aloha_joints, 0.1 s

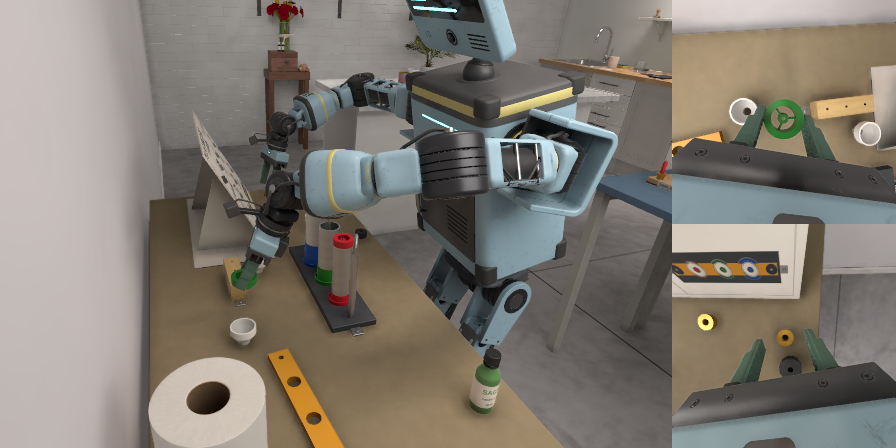R joints 101 85 -107 98 -92 55 -1, 427 -531 934, 29 7 -96, 23 -97 0, 55. L joints 116 25 -119 87 84 -48 48, 604 125 1004, 42 -13 -90, -31 -95 0, 50. Torso joints 498. Base. Camera 706 910 1513, -31 -84 -45, -94 33 4
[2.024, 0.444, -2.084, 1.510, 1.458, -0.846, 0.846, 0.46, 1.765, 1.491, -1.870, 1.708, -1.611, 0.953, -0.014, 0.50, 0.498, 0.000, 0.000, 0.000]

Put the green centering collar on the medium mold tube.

[2.101, 0.473, -2.071, 1.691, 1.427, -0.912, 0.986, 0.41, 1.765, 1.490, -1.870, 1.708, -1.612, 0.953, -0.013, 0.50, 0.498, 0.000, 0.000, 0.000]
